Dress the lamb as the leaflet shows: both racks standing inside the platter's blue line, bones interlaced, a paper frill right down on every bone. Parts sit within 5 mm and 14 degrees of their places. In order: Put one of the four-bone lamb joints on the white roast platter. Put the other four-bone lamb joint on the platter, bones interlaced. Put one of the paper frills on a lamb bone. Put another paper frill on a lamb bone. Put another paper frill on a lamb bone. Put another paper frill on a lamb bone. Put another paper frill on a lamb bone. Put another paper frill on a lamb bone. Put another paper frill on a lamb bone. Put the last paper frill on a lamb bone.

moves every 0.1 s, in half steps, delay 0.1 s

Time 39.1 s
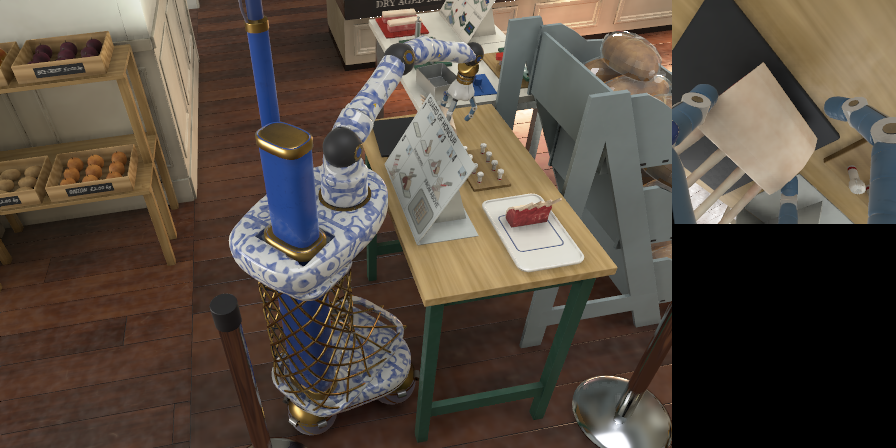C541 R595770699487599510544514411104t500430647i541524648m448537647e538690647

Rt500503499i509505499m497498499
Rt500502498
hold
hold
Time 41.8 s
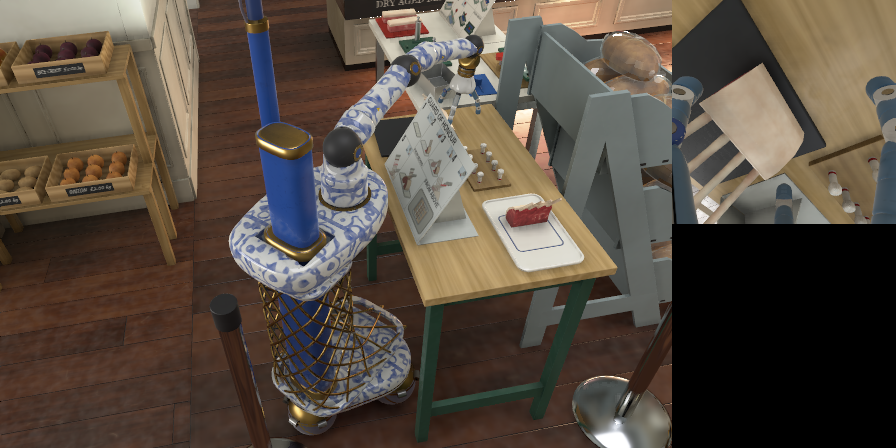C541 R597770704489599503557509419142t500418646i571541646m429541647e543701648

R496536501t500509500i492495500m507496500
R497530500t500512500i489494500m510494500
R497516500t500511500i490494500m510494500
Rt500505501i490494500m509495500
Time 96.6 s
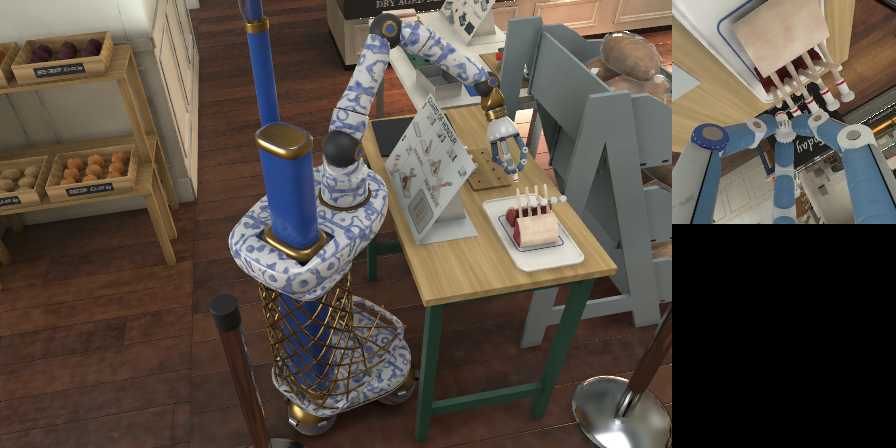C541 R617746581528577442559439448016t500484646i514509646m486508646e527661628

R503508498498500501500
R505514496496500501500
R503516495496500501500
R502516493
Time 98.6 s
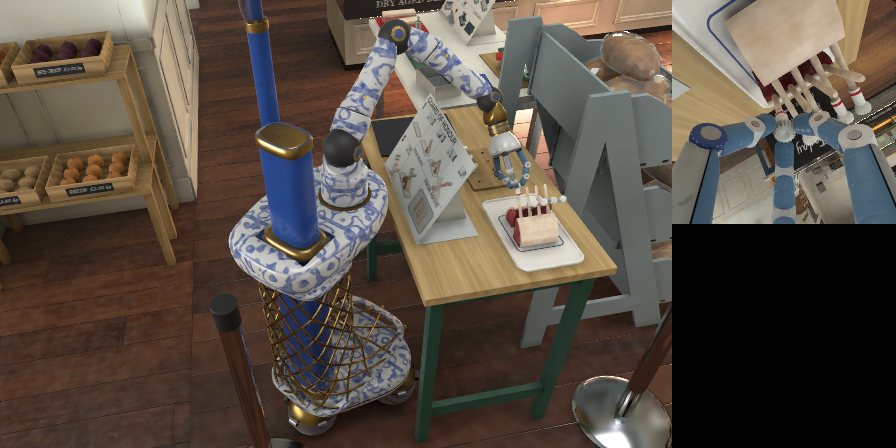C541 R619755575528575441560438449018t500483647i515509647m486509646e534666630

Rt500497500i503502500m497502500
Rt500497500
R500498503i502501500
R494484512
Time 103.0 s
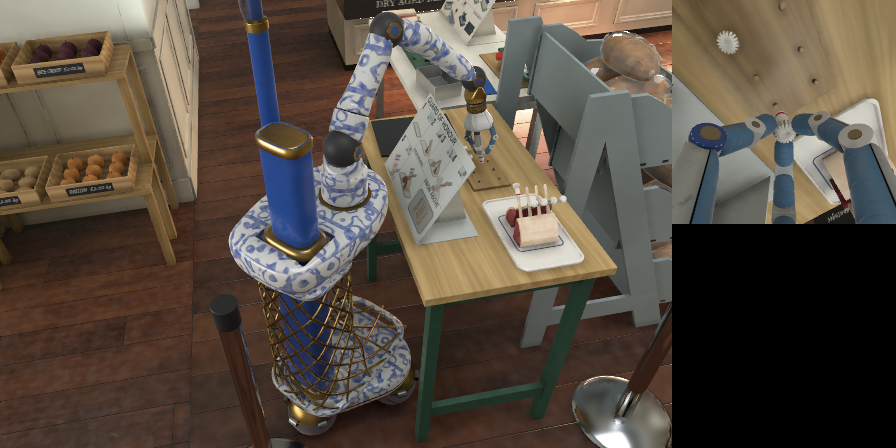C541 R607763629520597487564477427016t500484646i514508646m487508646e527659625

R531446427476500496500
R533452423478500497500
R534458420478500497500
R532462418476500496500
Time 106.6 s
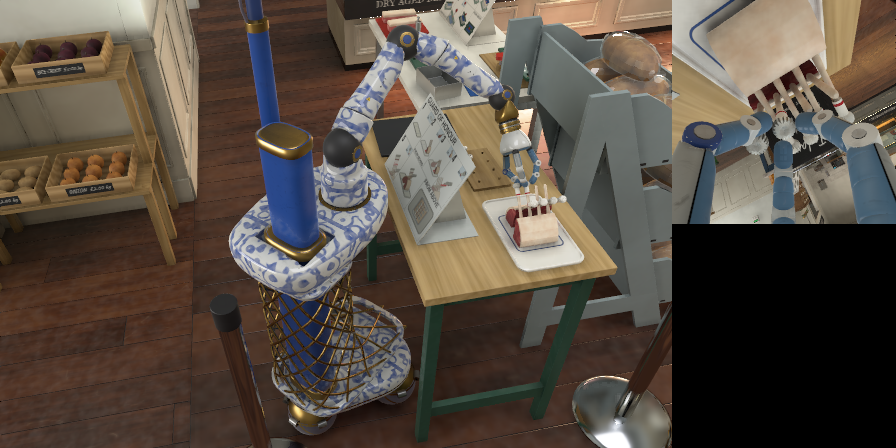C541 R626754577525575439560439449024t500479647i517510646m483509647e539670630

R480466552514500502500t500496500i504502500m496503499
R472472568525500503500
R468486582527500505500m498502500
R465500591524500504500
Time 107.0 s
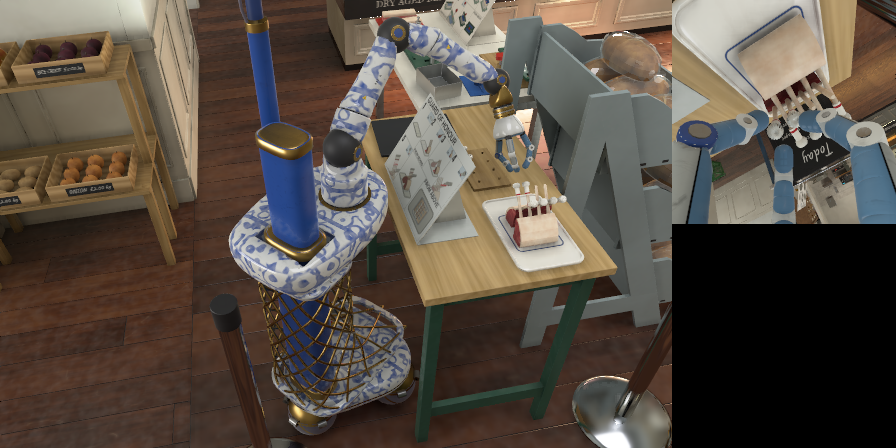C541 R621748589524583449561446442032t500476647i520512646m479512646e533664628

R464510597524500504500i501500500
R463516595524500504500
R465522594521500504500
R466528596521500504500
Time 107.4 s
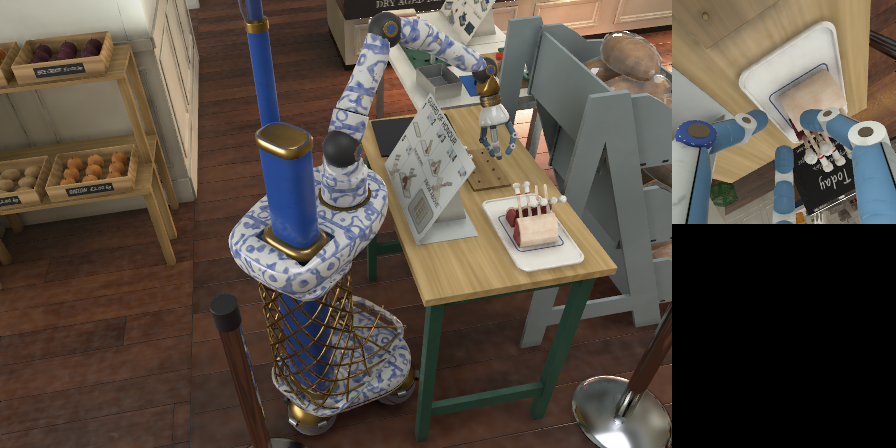C541 R613751610522590463562458434033t500475647i521512646m478513647e526659627

R465532594521500504500
R467534590522500503500
R468540589522500503500
R470544585524500504500
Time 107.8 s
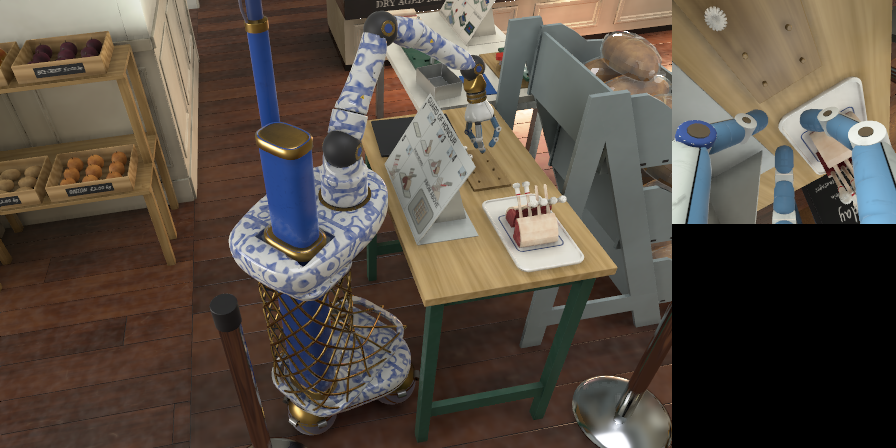C541 R605758631520595478563470429033t500475647i522512646m478513647e523659629

R474550579527500505500
R479552567528500503500
R489546547527500502500
R497536525521500501500
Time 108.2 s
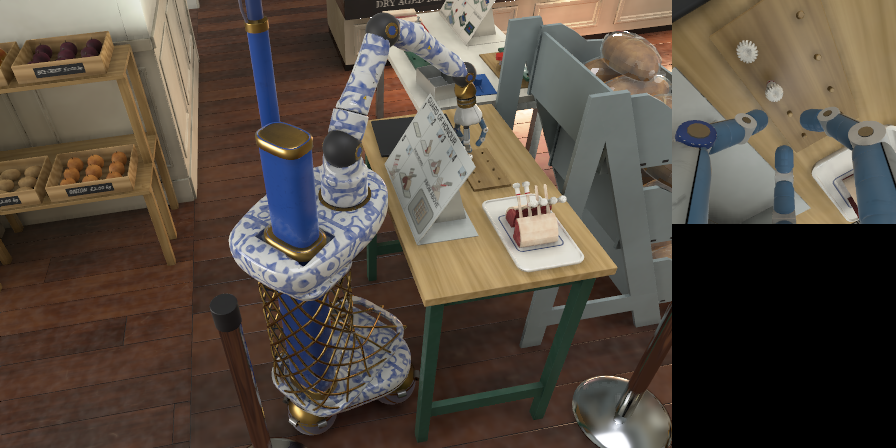C541 R600769648518598495564485424033t500475647i522512646m478513647e525661630

R499522508513500500500
hold
hold
hold
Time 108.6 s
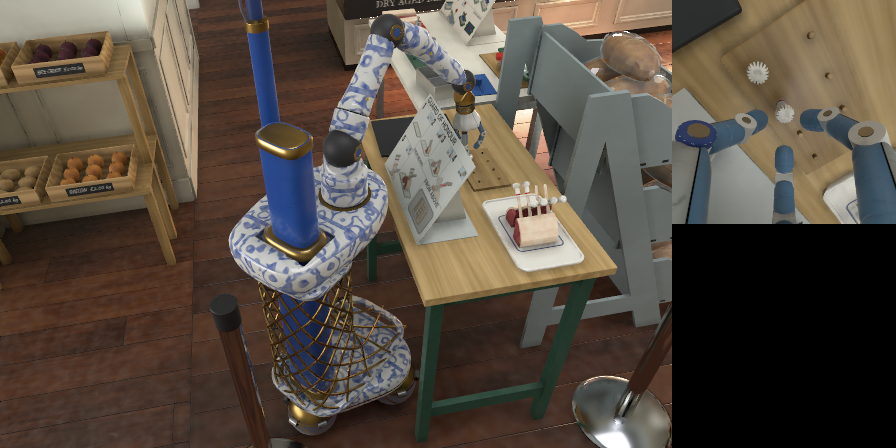C541 R600773650518598503564491424033t500475647i522512646m478513647e528661629

R503518500501498502500
R507536502t500503500i498499500m503498500
R508540501t500508500i493496500m508495500
R506534501i494497500m506496500
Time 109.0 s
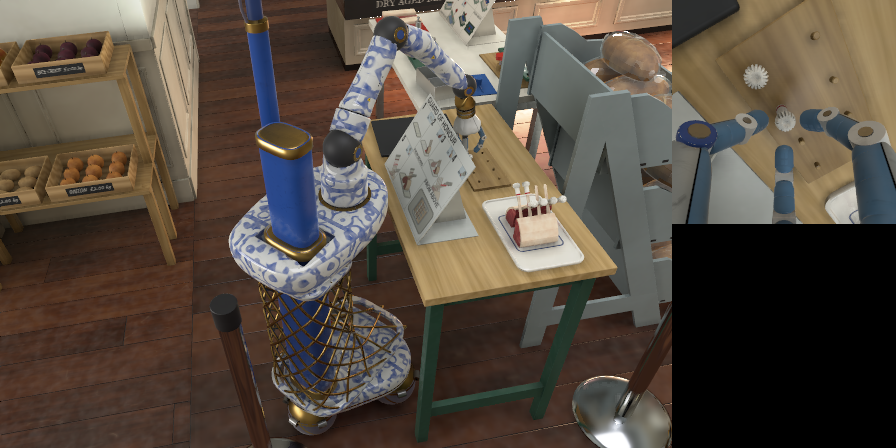C541 R601778651517599503564492424031t500477647i521512646m480512647e530663629

R504520499t500504499i494497498m506497498
Rt500501500i499499500m502499500
Rt500504500i496498500m504498500
Ri501501501m499500501
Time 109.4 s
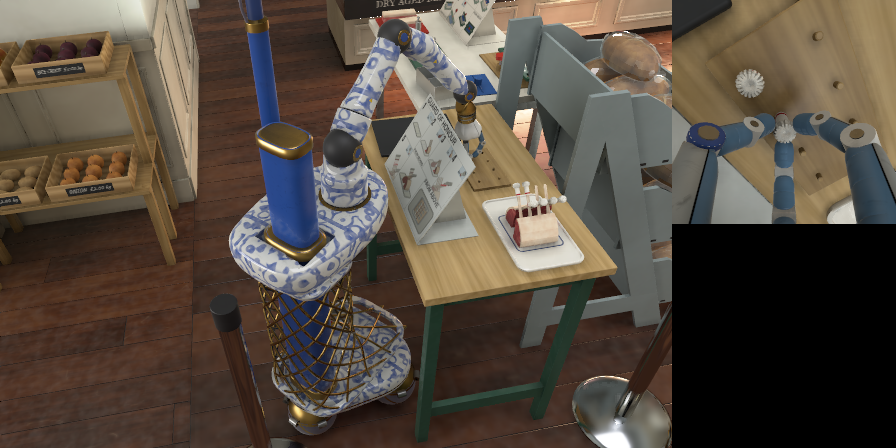C541 R601782651517599503564492424019t500482646i516509646m485509646e533666631

Rt500501500i499500500m501499499
Rt500502498i496497497m506497496
Rt500502498i494496497m507496496
Rt500504498i494496497m507496497
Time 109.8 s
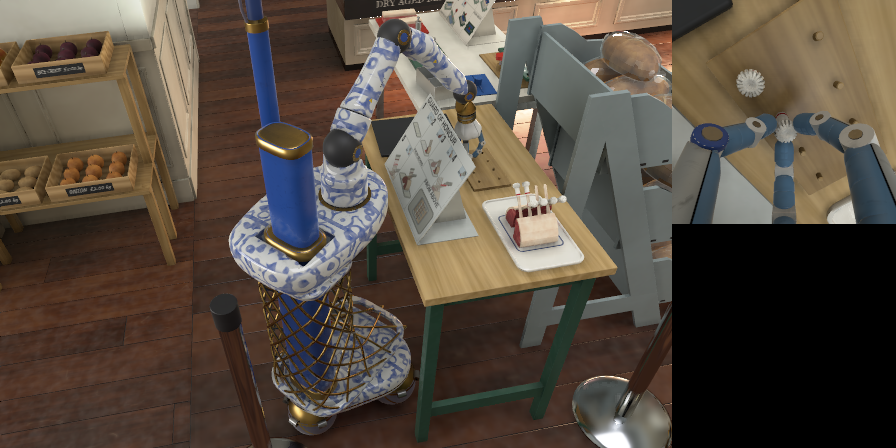C541 R601782651517599503565492424016t500484646i515509646m486508646e533666631

R500496500m505497498
R500474500
R500452500499500498500
R502448493492500499500
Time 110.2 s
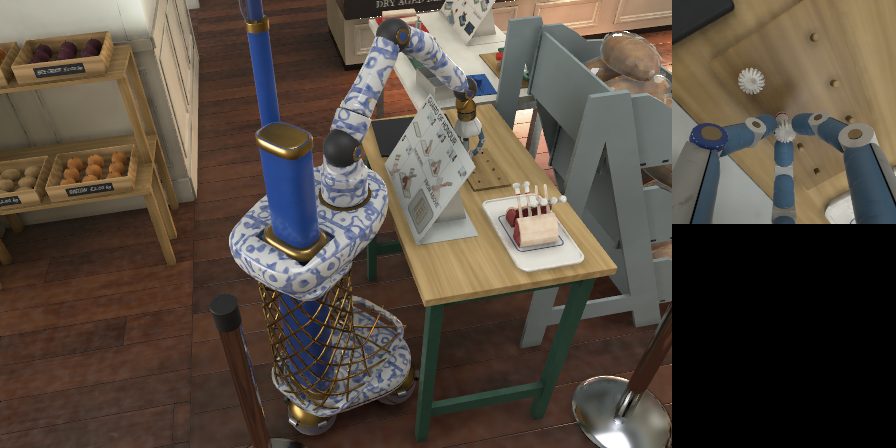C541 R601778651517598503565491424016t500484646i515508646m487508646e532665630

R506454482483500498500
R518452465479500496500
R527444448476500496500
R532444434476500496500
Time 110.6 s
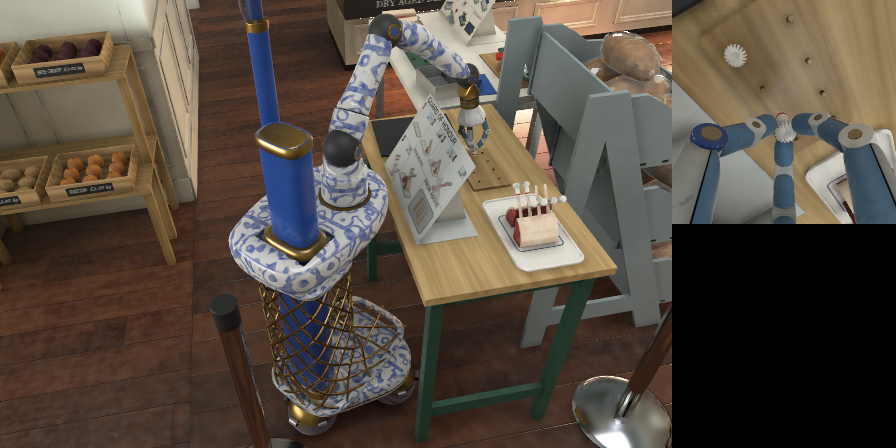C541 R604767645519598492564481426016t500484646i515508646m487508646e527662630

R534450427478500497500
R538454422480500498500
R539456421480500498500
R541460419479500496500
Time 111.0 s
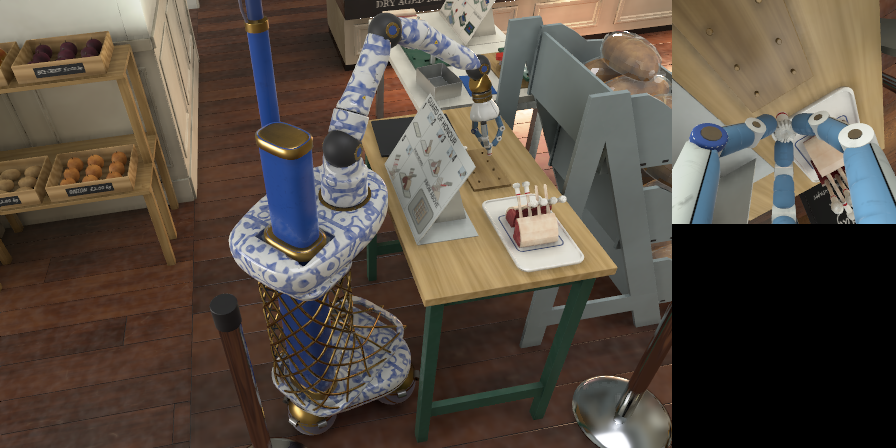C541 R612756628522595477564469430016t500484646i515508646m487508646e527661629

R539464421481500495500
R540468418482500496500
R540470415482500496500
R540476415479500496500
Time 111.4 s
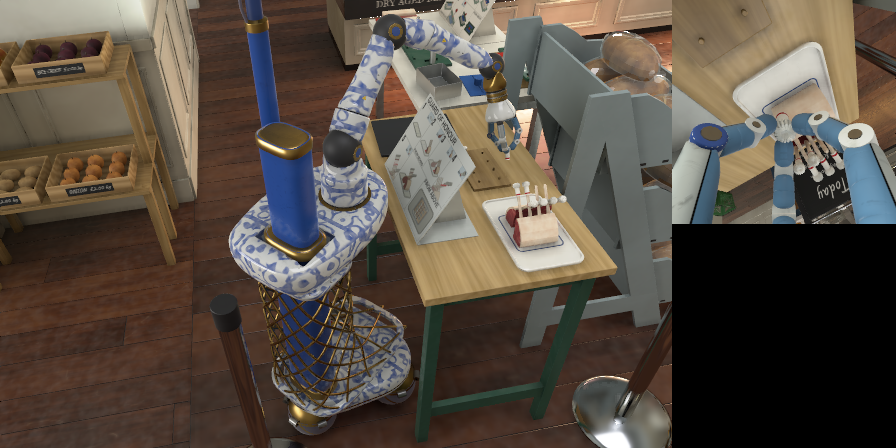C541 R620748610524590465563458435016t500484646i515508646m487508646e530661626

R539482413478500495500
R537492417477500493500
R533502423475500494500
R524510443479500496500
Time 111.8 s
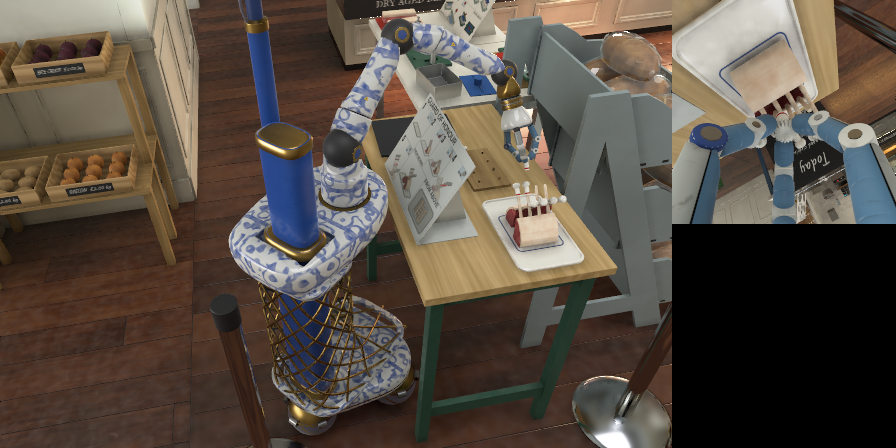C541 R629745591527583450561446442016t500484646i515508646m487508646e535664626

R513514462483500495500
R504512482
R499504496496500498500
R500500500
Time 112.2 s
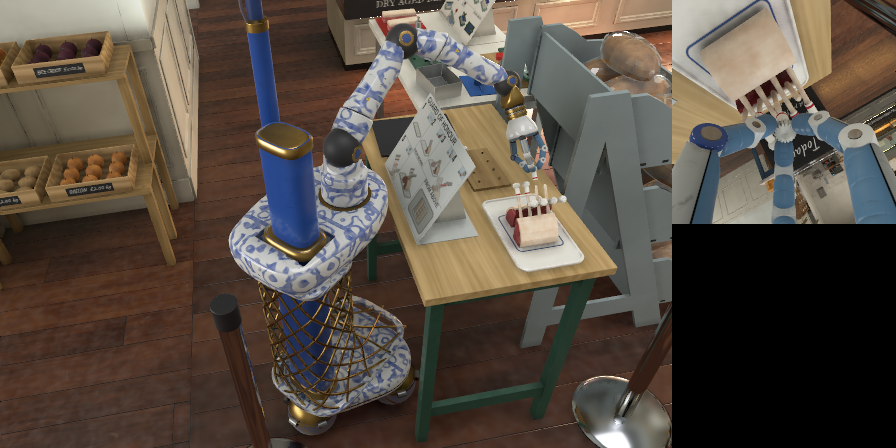C541 R631747584528577443560439448016t500484646i515508646m487508646e539669629

hold
R500500500
R501506494500502503500
R503512490501504507500
R503516488
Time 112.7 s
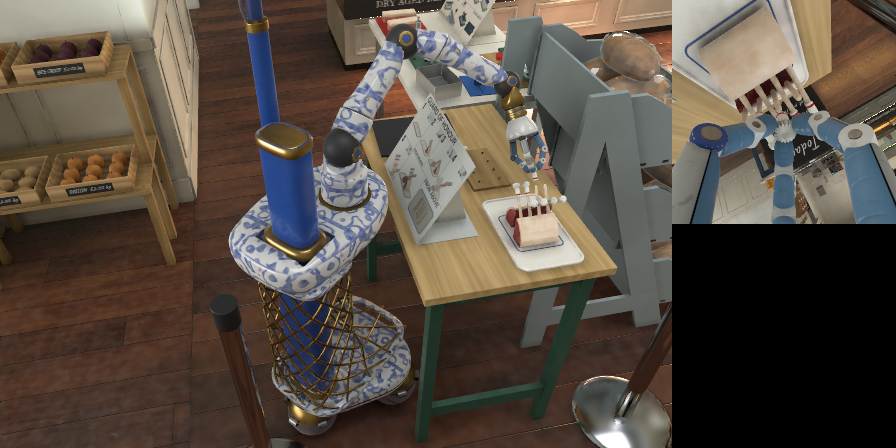C541 R631748583528577442560439448016t500484646i515508646m487508646e539669629

R503516488
R502516486
R503518485
R503518485
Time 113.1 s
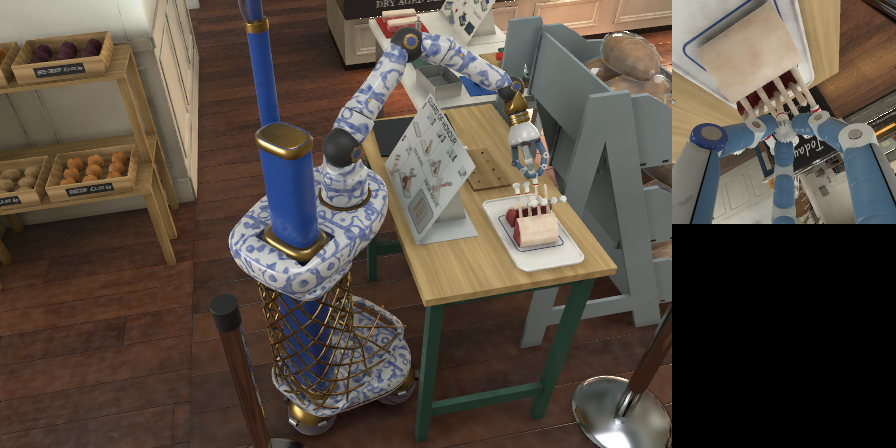C541 R632751581525577442561441447016t500484646i515508646m487508646e542671628

R502516486
hold
R500502497
Rt500505498m505498499
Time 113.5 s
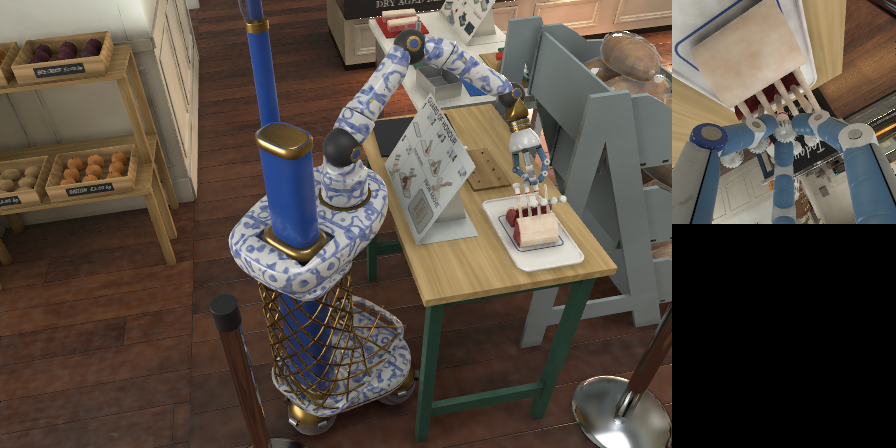C541 R633754578525577442561441447016t500484646i515508646m487508646e544672628

hold
R500500500500502500500t500503499i496498499m504499499
Rt500501500i499499500m501499499
R500502497t500499500i501500500m500500499
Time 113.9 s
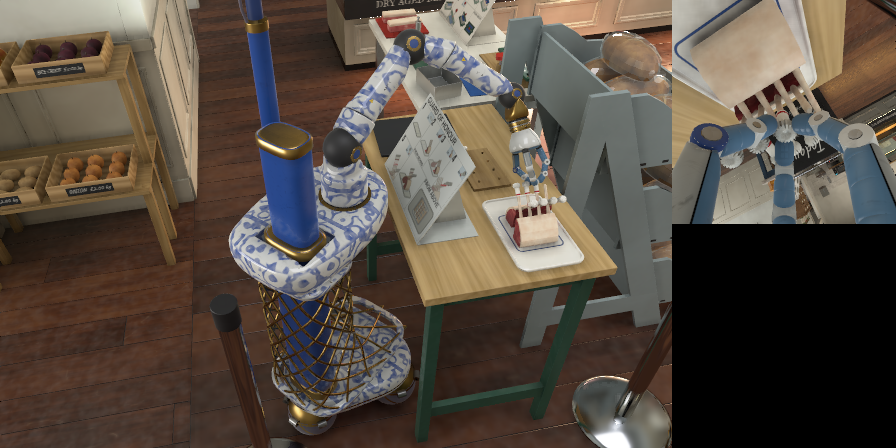C541 R633754578525577442560441447016t500484646i515508646m487508647e544672628

Rt500498500m499500499
R500500500t500498499i502501499m498501499
Rt500497500i502501500m497501500
hold
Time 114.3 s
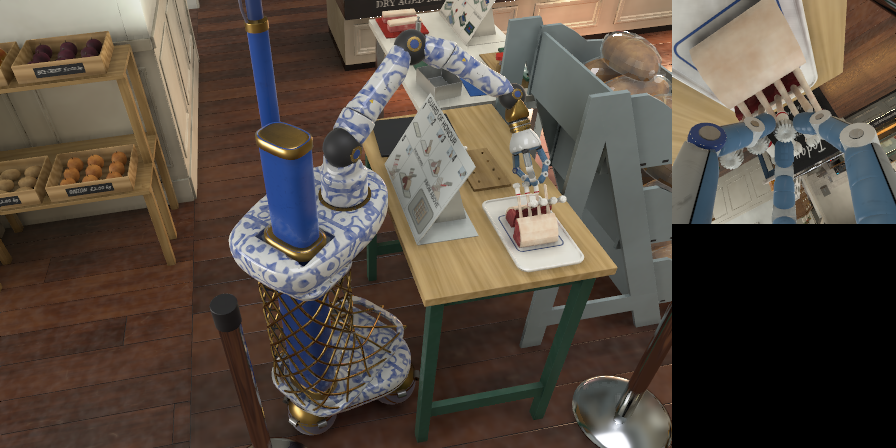C541 R633755578524577442560441447019t500482646i516509646m485509646e544673628

Rt500497500m497501500
R498496501t500498500i501501500m498501500
R494482512
R487468528503500500500t500497500i503502500m497502500
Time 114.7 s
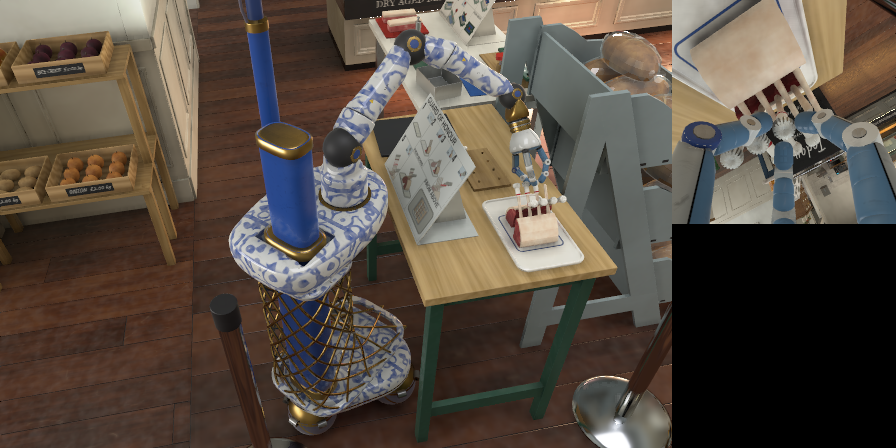C541 R633754578524577442560441447024t500479646i518510646m483510646e544672628

R477466551512500503500t500496500i504503500m496503500
R470472572521500504500
R465484584524500504500
R459498593524500504500
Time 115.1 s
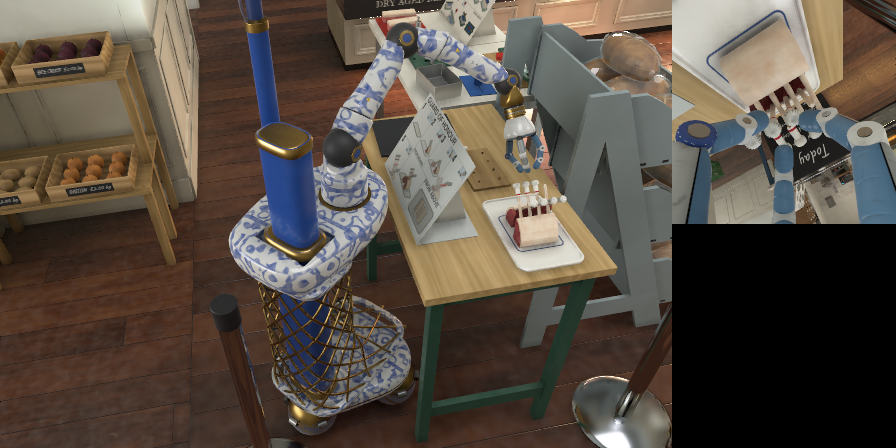C541 R628748588524582448561446442032t500476646i521512646m479512646e538666627

R457508598521500504500
R459512596518500504500
R459518596518500504500
R459520593518500504500
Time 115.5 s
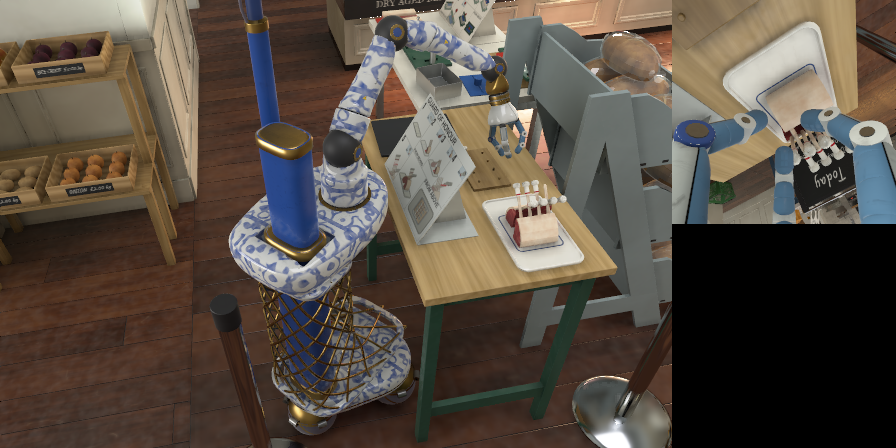C541 R619749609522590462562457435034t500475646i522513646m478513646e530662627

R459524593517500502500
R459526593517500502500
R459530593518500504500
R462532591518500504500
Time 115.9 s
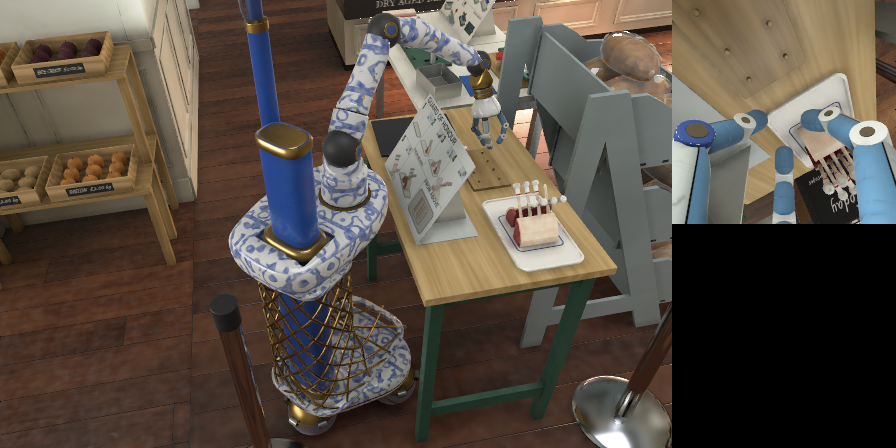C541 R610755630521594473563466430034t500475646i522513646m478513646e525661630

R464536590518500504500
R463540588520500502500
R466546583522500503500
R473550572524500501500
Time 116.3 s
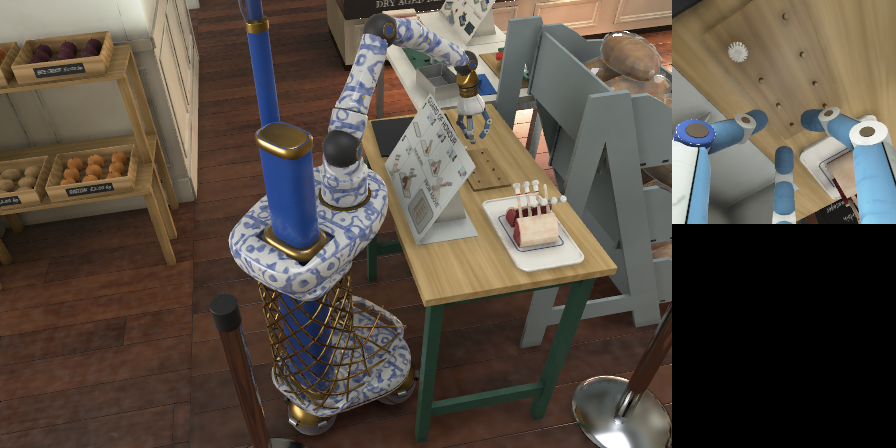C541 R602763651519597486564477426034t500475646i522513646m478513646e523663634

R483544549522500503500
R491534527520498502500
R499520511513498500500
hold
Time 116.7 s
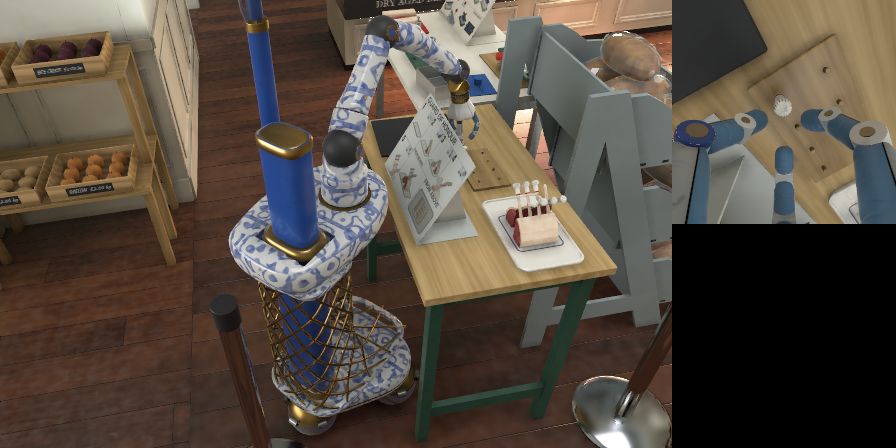C541 R597772663517599501564489424034t500475646i522513646m478513646e525665635

hold
hold
hold
hold
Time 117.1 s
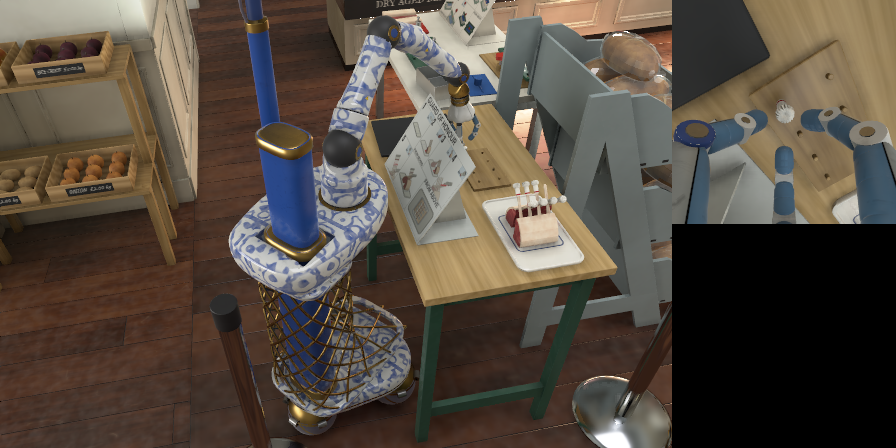C541 R597773663517598503564491424034t500475646i522513646m478513646e526665634

R503518500
R507536499t500502500i499499500m501499500
R510542500t500507500i494496500m506496500
R507534499t500511500i491494500m509494500
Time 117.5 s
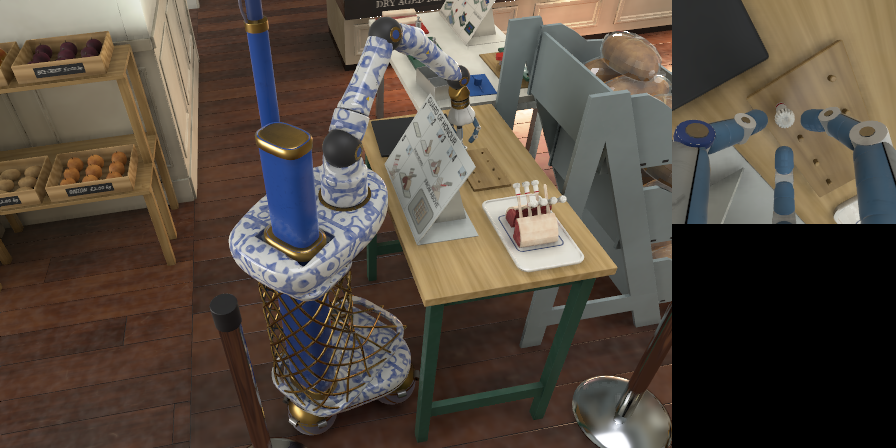C541 R598777663517598503564491424034t500475646i522513646m478513646e528667635

R503518500t500510500i491495500m509494500
Rt500502499i496498498m504498498
R500500500t500503498i495497497m505497497
hold
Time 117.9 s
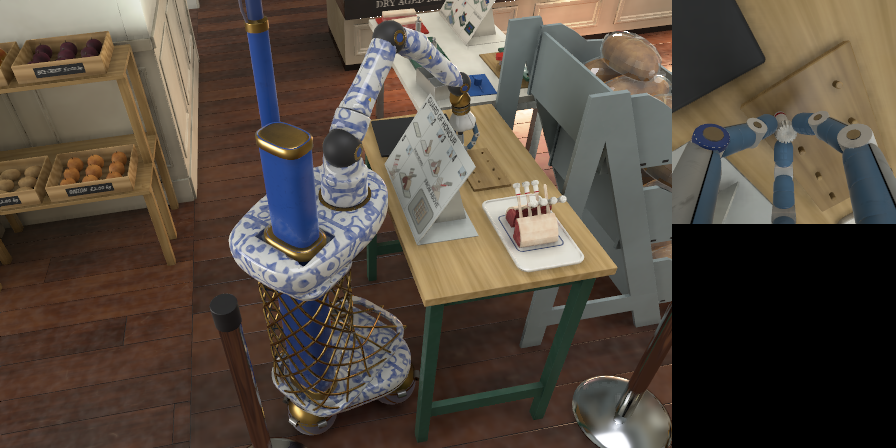C541 R599782663517598503564491424017t500484647i515508647m485508647e530669637

Rt500505499i495497499m506497499
Ri495498499
Rm505497498
hold
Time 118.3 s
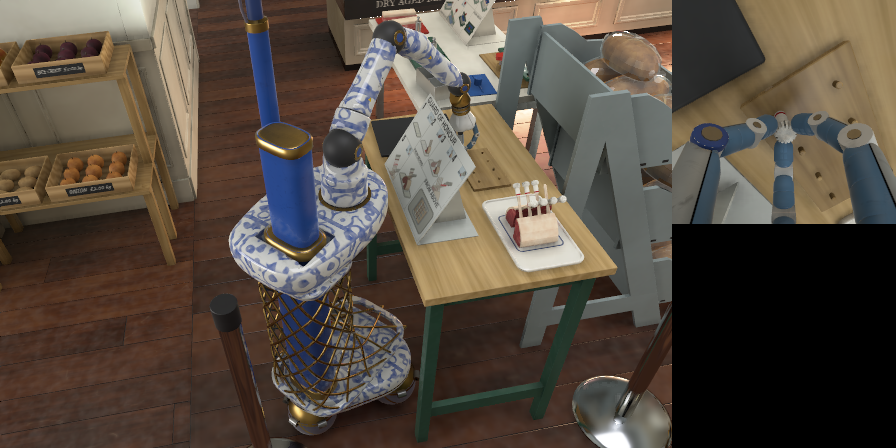C541 R599782663517598503564491424015t500485646i514508646m486508647e530669637

R500496500m505497497
R500476500
R502454499
R504448492493500501500
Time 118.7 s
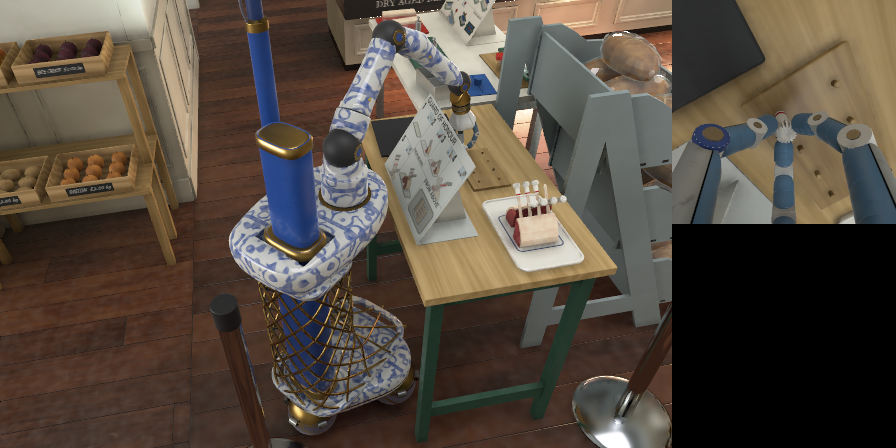C541 R599780663517598503564491424015t500485646i514508646m486508646e529668636

R509454480484502500500
R520454461479500496500
R531448442476500496500
R538448429478500497500
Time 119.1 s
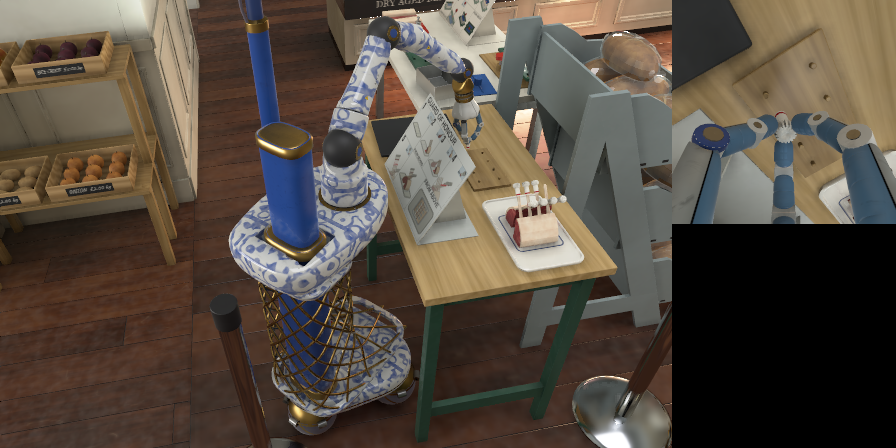C541 R602769658519598494564483425015t500485646i514508646m486508646e526665635

R542454424480500498500
R542458421482500496500
R544460420483500498500e511500494
R545464418483500498500e515502493
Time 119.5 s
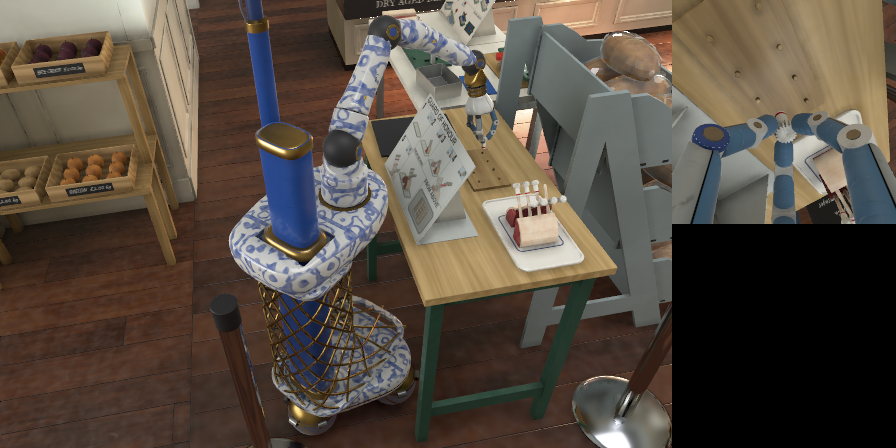C541 R610758642521596480564471429015t500485646i514508646m486508646e527664633

R545466418485500497500e519502488
R545468416483500495500
R543472415483500495500
R544474414485500497500
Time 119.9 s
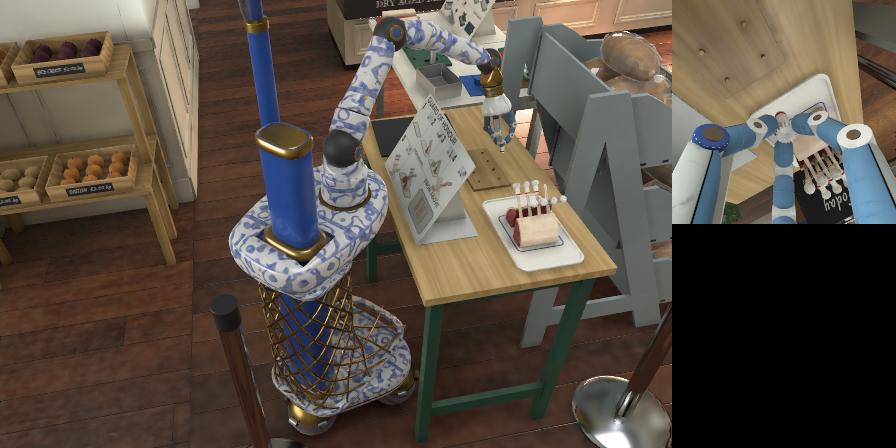C541 R620751623523592469563462432015t500485646i514508646m486508646e531664630

R544476414483500498500
R543482412482500496500
R543486412481500495500
R540494415478500495500
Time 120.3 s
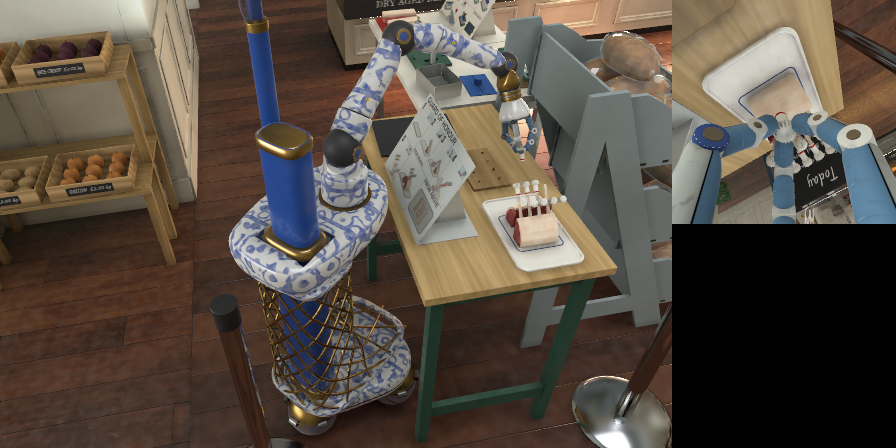C541 R630745604524587458562453437015t500485646i514508646m486508646e537666628

R536504423478500495500
R527512441481500495500
R515514460483498495500
R505510481
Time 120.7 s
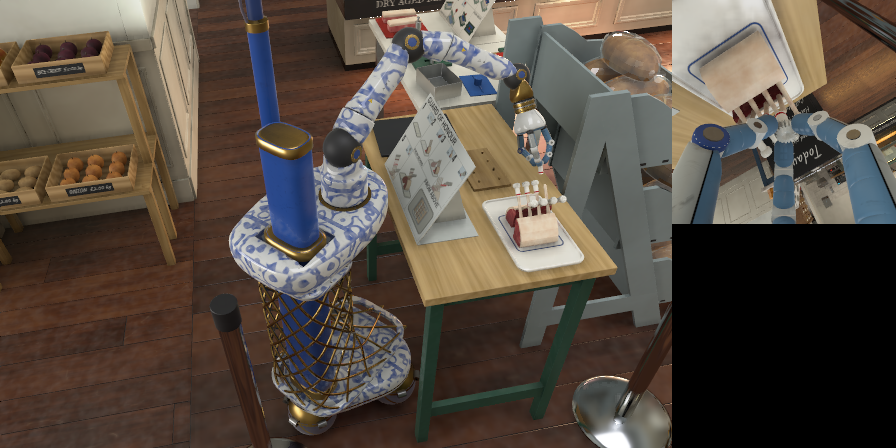C541 R638746587527579445560442445015t500485646i514508646m486508646e543672628

hold
R500500500499500498500
hold
R500500500
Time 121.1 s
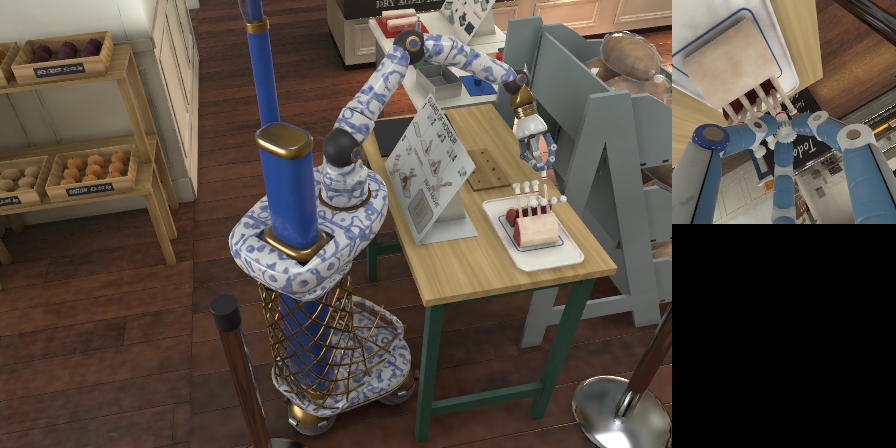C541 R638747585528577442560439448015t500485646i514508646m486508646e544673629

R500508497494502499500
R502514493490502500500
R503516490491502502500
R501516489
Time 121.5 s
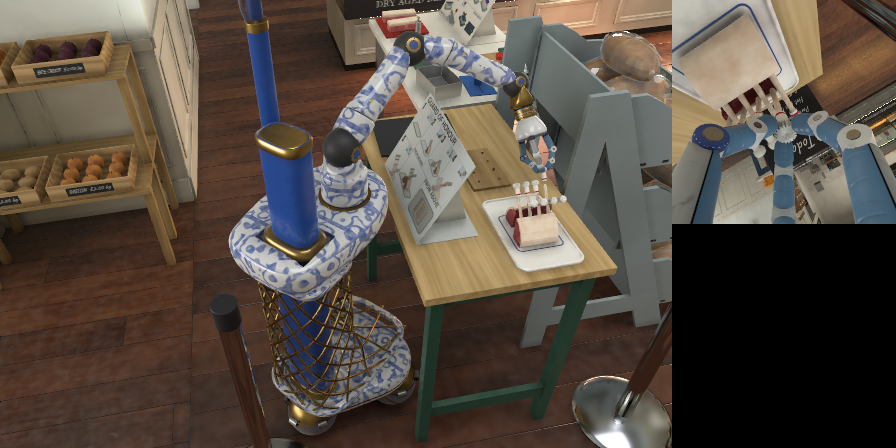C541 R639748584528574439559437450015t500485646i514508646m486508646e544675631

R502518486499500498500
R502518486
R503518485
R502518486
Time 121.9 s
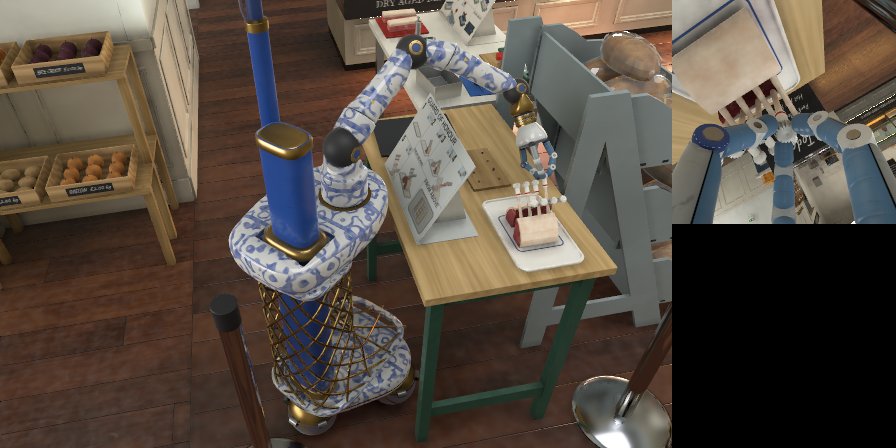C541 R639752581528573438559436451015t500485646i514508646m486508646e546678631

R500512490
hold
hold
hold
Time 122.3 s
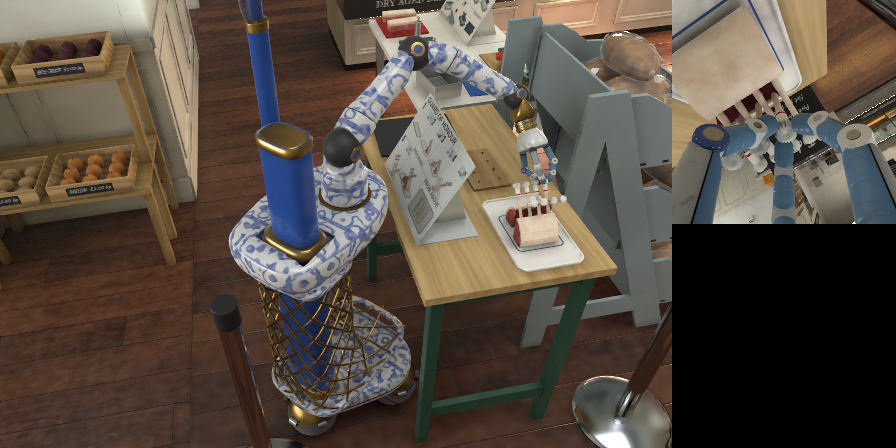C541 R639755579528573438559436451015t500485646i514508646m486508646e547679631

R502500499t500502499i497499499m502498499
Rt500499500i499500500m501500500
Ri501501500m499501500
Rt500498500i502501500m499501500
